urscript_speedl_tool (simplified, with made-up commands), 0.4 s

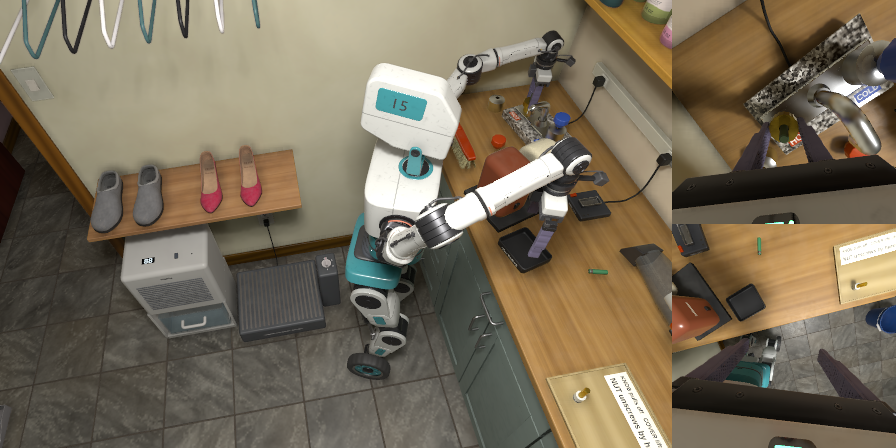R 448 963 683, 0 100 0, -23 0 -97, 128. L 711 1218 1483, 0 100 0, -15 0 -99, 50. Base. Camera 1310, -4 80 60, 100 5 0

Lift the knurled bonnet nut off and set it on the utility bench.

right: speedl(in_tool([0.000, 0.000, 0.000, 0.00, 0.00, 0.00]), a=5)
right: rq_move(0)
left: speedl(in_tool([0.001, 0.000, 0.001, 0.00, 0.01, 1.96]), a=5)
left: rq_move(122)
set_base([0.000, 0.000, 0.000])
